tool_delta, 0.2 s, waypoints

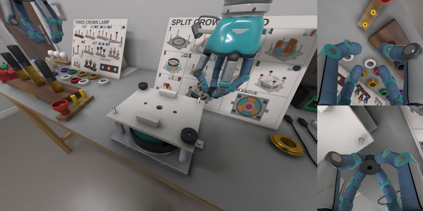R 128 120 211, 1 100 -1, 96 -1 -28, 21, tips 0 -18 123, 17 0 123, 0 17 123, -17 0 123. L -307 34 345, 1 100 0, -32 0 -95, 35, tips 0 24 123, 24 0 123, 0 -24 123, -24 0 123. Base. Head 0 38. Camera 252, 0 62 78, 100 0 0

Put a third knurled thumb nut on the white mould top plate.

R483399501501501464486t500516491i477500487m500476486r524500486 L500500500500500500499t500500500i500500500m500499500r500500500 B499500500 E501500
